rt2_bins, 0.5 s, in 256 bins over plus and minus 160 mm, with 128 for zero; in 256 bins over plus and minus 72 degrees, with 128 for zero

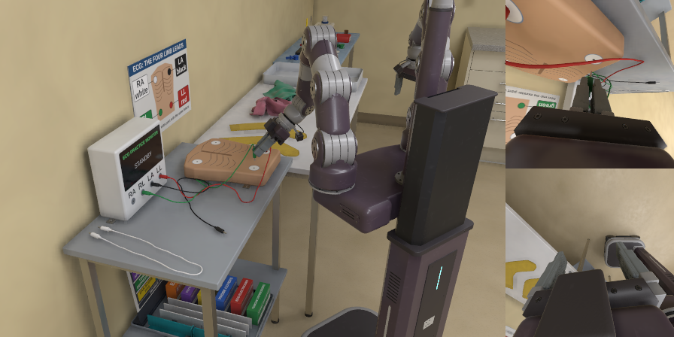R 339 -452 210, 10 -9 -99, -98 -16 -8, 94. L 427 194 113, 26 66 -71, -93 36 -1, 11. Base. Camera -763 977 805, 74 -48 -47, -54 -84 -1

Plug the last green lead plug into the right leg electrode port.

0 128 128 128 128 128 128 0 128 128 121 128 128 128 255 128 128 128
